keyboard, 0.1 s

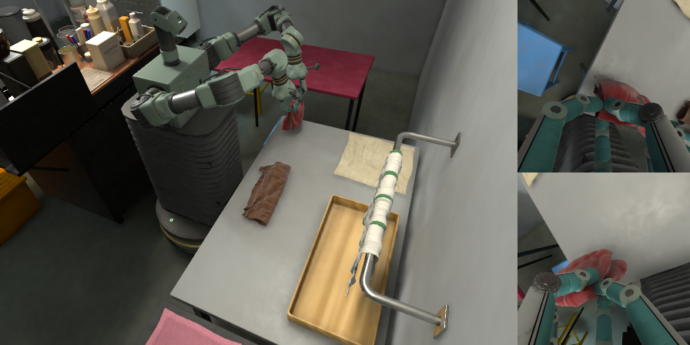R 94 852 1139, 26 96 3, -96 26 -11, 15, tips 0 -15 144, -10 -4 140, -16 10 143. L 141 855 1245, 15 96 -22, 55 -26 -79, 3, tips 0 9 145, 10 -5 143, -7 -6 145. Base. Camera 1769, -3 73 68, 100 4 0

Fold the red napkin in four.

R> d9 f1 s4 k1 l1 x3 L> d9 s4 l1 x3
